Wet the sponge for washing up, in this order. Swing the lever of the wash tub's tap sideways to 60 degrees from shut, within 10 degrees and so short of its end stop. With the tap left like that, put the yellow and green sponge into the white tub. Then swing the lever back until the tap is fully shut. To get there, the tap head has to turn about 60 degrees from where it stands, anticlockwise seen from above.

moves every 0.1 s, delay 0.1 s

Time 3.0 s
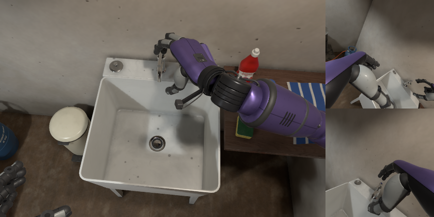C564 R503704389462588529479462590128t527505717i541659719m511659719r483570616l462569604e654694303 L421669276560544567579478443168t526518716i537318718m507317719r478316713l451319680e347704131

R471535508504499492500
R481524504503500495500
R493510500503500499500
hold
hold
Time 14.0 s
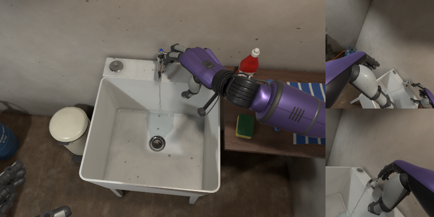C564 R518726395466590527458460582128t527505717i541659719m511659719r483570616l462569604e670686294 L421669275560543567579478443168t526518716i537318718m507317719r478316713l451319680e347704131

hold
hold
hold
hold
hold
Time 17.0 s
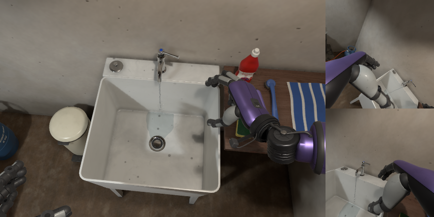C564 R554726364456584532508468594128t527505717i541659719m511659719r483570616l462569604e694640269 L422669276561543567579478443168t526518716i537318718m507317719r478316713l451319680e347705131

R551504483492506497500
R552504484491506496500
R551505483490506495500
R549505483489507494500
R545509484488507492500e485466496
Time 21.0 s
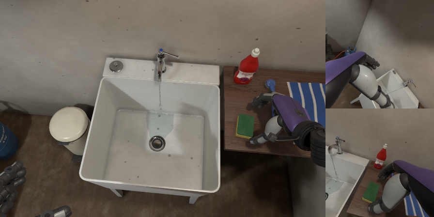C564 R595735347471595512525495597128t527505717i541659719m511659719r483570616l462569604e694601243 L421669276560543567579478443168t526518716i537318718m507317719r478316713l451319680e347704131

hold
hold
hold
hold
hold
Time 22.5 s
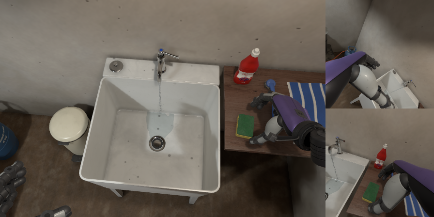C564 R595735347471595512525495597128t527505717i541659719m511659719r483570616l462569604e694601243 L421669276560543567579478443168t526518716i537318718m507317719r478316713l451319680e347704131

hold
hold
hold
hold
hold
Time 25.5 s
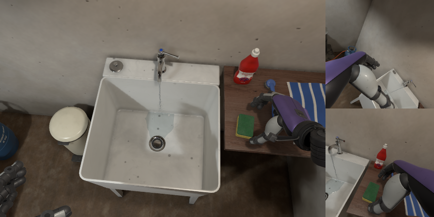C564 R595735347471595512525495597128t527505717i541659719m511659719r483570616l462569604e694601243 L421669276560543567579478443168t526518716i537318718m507317719r478316713l451319680e347704131

hold
hold
hold
hold
hold
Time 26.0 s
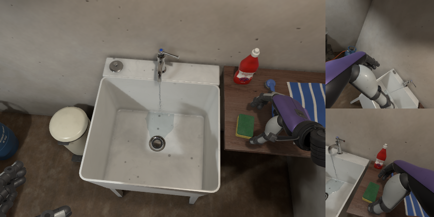C564 R595735347471595512525495597128t527505717i541659719m511659719r483570616l462569604e694601243 L421669276560543567579478443168t526518716i537318718m507317719r478316713l451319680e347704131

hold
hold
hold
hold
hold
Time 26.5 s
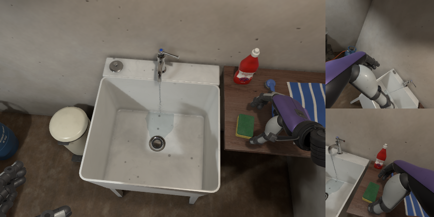C564 R595735347471595512525495597128t527505717i541659719m511659719r483570616l462569604e694601243 L421669276560543567579478443168t526518716i537318718m507317719r478316713l451319680e347704131

hold
hold
hold
hold
hold
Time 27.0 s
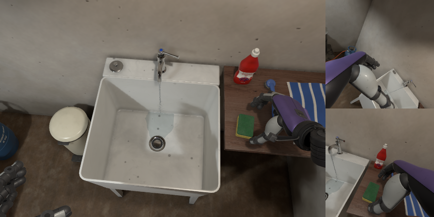C564 R595735347471595512525495597128t527505717i541659719m511659719r483570616l462569604e694601243 L421669276560543567579478443168t526518716i537318718m507317719r478316713l451319680e347704131

hold
hold
hold
hold
hold
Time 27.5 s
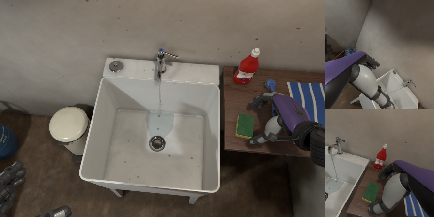C564 R595735347471595512525495597128t527505717i541659719m511659719r483570616l462569604e694601243 L421669276560543567579478443168t526518716i537318718m507317719r478316713l451319680e347704131

hold
hold
hold
hold
hold
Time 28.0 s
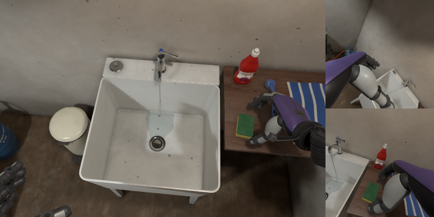C564 R595735347471595512525495597128t527505717i541659719m511659719r483570616l462569604e694601243 L421669276560543567579478443168t526518716i537318718m507317719r478316713l451319680e347704131

hold
hold
hold
R497511501t500508500i500492500m500493500
R492523502t500513500i500487500m500488500
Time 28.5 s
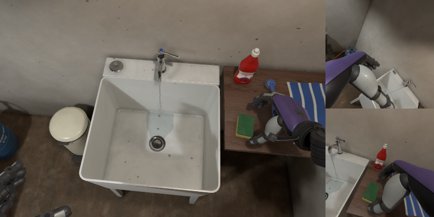C564 R595736347471595513526495597128t527505717i541658719m511659719r483570616l462569604e694601243 L421669275560543567579478443168t526518716i537318718m507317719r478316713l451319680e347704131

R491527503t499513500i500487500m500488500
R493522502t499512500i500487500m500488500
R495515500t500510500i500488500m500488500
R497512500t500510500i500495500m500489500
R499508501t500502500i500495500m500495500
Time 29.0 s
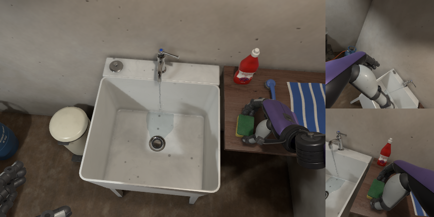C564 R590747349471595512525495597088t526524717i541637719m511639719r483570616l462569604e695613253 L421669275560543567579478443168t526518716i537318718m507317719r478316713l451319680e347704131

Rt500503500m500496500
Rt500503500
Rt500504500
Rt500505500
Rt500503500r500500499l501500499
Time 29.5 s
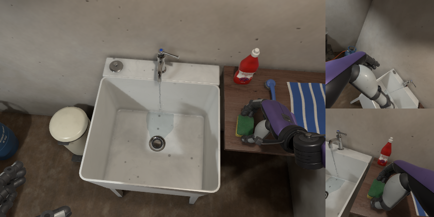C564 R590749349471595513526495597083t526526717i541635719m511635719r483570616l462569604e695615255 L421669275560543567579478443168t526518716i537318718m507317719r478316713l451319680e347704131

Rt501507500i500497500m500496500r500500496l501500496
Rt501511499i500494500m500494499r500500495
Rt501512499m500494499r500500495l501501496
Rt500511499i500494500m500494499r500500495l501501496
Rt500507499r500501495l501501496
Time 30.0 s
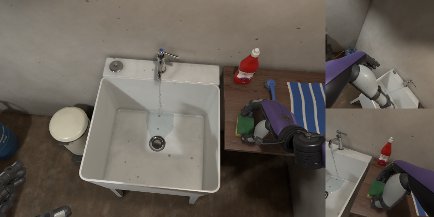C564 R590749349471595513526495597074t527532717i541632719m511632719r483570610l463570599e695615255 L421669275560543567579478443168t526518716i537318718m507317719r478316713l451319680e347704131

Rt500504500r500501495l501501496
Rt500503500i500498500m500497500r500501495l500501496
Rt500502500r499501496l500501497
Rt500502500r499502499l500500499
Rt500502500r499501502l501499502
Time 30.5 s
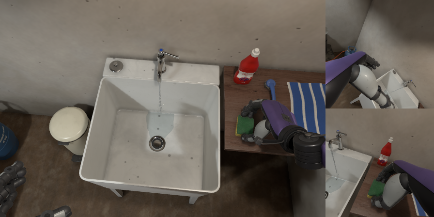C564 R590749349471595513526495597074t526531717i542630720m511631719r483571603l462571593e695615255 L421669275560543567579478443168t526518716i537318718m507317719r478316713l451319680e347704131

R501500498t500502500i500499500m500498500r500500504l501499504
R500495498t500502500r500500505l501499505
R499489499r500500505l501499504
R497483499t500502500l501499503e494500509
R495478500r500499503l501499502
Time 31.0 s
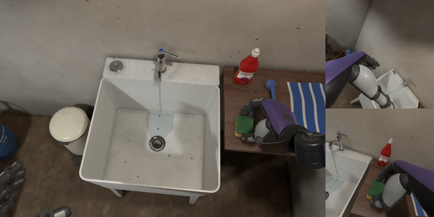C564 R589746349471595513526495597076t526529718i542631720m511632720r483572609l463570599e695614254 L421669276560543567579478443168t526518716i537318718m507317719r478316713l451319680e347704131

R494475500l500499502
R494474500r500500502
R497483499
R499494499r500500501l501500501
hold
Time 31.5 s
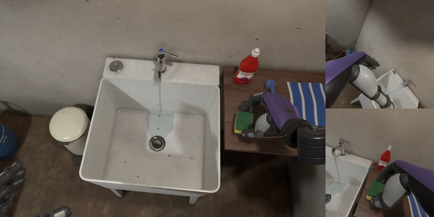C564 R586735349472595512526495596076t526529718i542631720m511631720r483571612l462568602e693607251 L421669275560543567579478443168t526518716i537318718m507317719r478316713l451319680e347704131

Rr500500501
hold
hold
R501498499
hold
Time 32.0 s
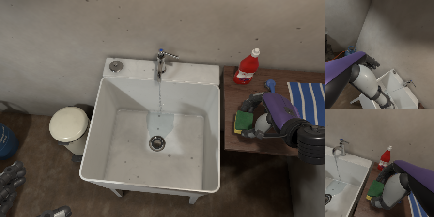C564 R586735349471595512526495597076t526529718i542631720m511631720r483571613l463568602e693608250 L421669275560543567579478443168t526518716i537318718m507317719r478316713l451319680e347704131

hold
hold
hold
hold
hold
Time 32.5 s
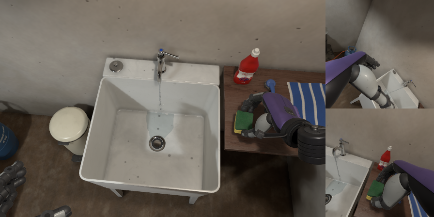C564 R586735349471595512526495597076t526529718i542631720m511631720r483571613l463568602e693608250 L421669276560543567579478443168t526518716i537318718m507317719r478316713l451319680e347704131

hold
hold
hold
hold
hold
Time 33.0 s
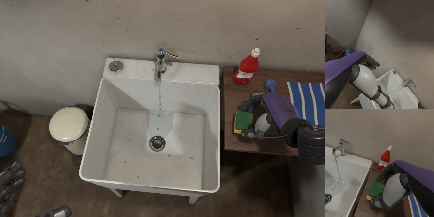C564 R586735349471595512526495597076t526529718i542631720m511631720r483571613l463568602e693608250 L421669276560543567579478443168t526518716i537318718m507317719r478316713l451319680e347704131

hold
hold
hold
hold
hold
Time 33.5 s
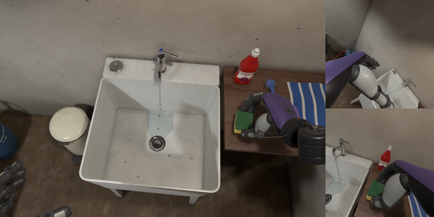C564 R586735349471595512526495597076t526529718i542631720m511631720r483571613l463568602e693608250 L421669276560543567579478443168t526518716i537318718m507317719r478316713l451319680e347704131

hold
hold
hold
hold
hold
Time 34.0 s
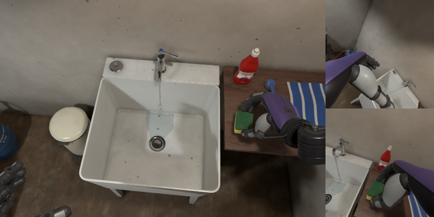C564 R586735349471595512526495597076t526529718i542631720m511631720r483571613l463568602e693608250 L421669276560543567579478443168t526518716i537318718m507317719r478316713l451319680e347704131

hold
hold
hold
hold
hold
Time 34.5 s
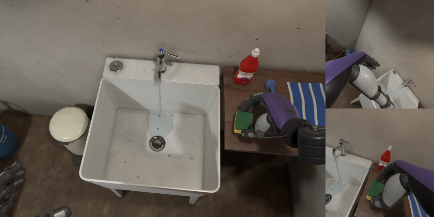C564 R586735349471595512526495597076t526529718i542631720m511631720r483571613l463568602e693608250 L421669276560543567579478443168t526518716i537318718m507317719r478316713l451319680e347704131

hold
hold
hold
hold
hold
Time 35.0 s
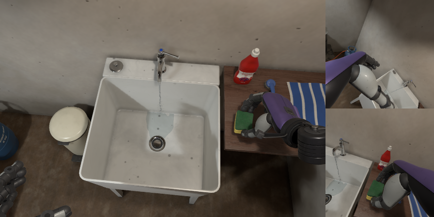C564 R586735349471595512526495597076t526529718i542631720m511631720r483571613l463568602e693608250 L421669276560543567579478443168t526518716i537318718m507317719r478316713l451319680e347704131

hold
hold
hold
hold
hold
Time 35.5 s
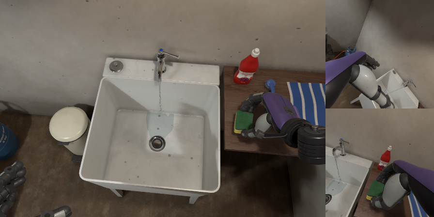C564 R586735349471595512526495597076t526529718i542631720m511631720r483571613l463568602e693608250 L421669276560543567579478443168t526518716i537318718m507317719r478316713l451319680e347704131

hold
hold
hold
hold
hold
